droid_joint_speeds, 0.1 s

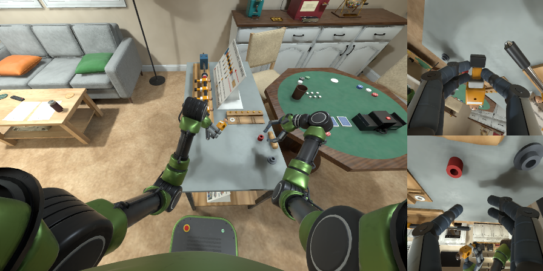R joints 28 24 91 52 -93 162, 584 -321 890, -8 56 -82, -96 -26 -8, 41, tips 0 -29 146, 12 29 147, -12 29 147. L joints -22 20 117 -9 -108 -110, 534 -24 957, 3 -54 -84, 72 59 -36, 15, tips 0 17 145, 12 -15 146, -12 -15 146. Torso joints 548. Base. Camera 107 1 1543, 57 4 -82, 6 -100 0

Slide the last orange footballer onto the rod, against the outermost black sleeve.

[-0.01, 0.00, -0.01, -0.01, 0.01, 0.00, 0.68, 0.000, 0.000, 0.000, 0.000, 0.000, 0.000, 0.000, 0.000, 0.000, 0.01, 0.00, -0.01, 0.01, 0.01, 0.00, 1.00, 0.000, 0.000, 0.000, 0.000, 0.000, 0.000, 0.000, 0.000, 0.000, 0.000, 0.023, -0.072, 0.18]
